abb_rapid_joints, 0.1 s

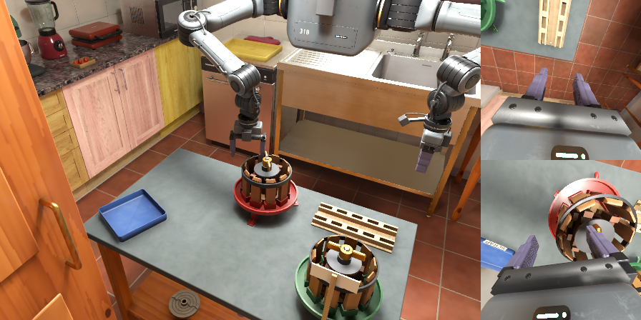R joints 81 29 -108 103 -70 -13 141, 418 -127 1010, 1 0 -100, -37 93 0, 94. L joints 103 85 -118 123 -77 -7 -142, 327 423 1102, 0 0 -100, -100 -1 0, 51. Torso joints 773. Base. Camera 1364 364 1731, -72 -39 -58, -48 88 0
T_ROB_R: MoveAbsJ [80.7,29.0,-107.6,102.7,-69.7,-13.0,140.7], vmax, fine, tool0;
T_ROB_R: g_MoveTo 93.9;
T_ROB_L: MoveAbsJ [103.4,84.6,-118.0,123.4,-77.1,-6.7,-141.8], vmax, fine, tool0;
T_ROB_L: g_MoveTo 51.0;
Set_torso [772.8];
Set_base [0.0,0.0,0.0];

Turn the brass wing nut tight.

T_ROB_R: MoveAbsJ [80.5,28.6,-107.5,103.3,-69.9,-13.3,141.5], vmax, fine, tool0;
T_ROB_R: g_MoveTo 94.0;
Set_base [0.1,-0.1,0.0];
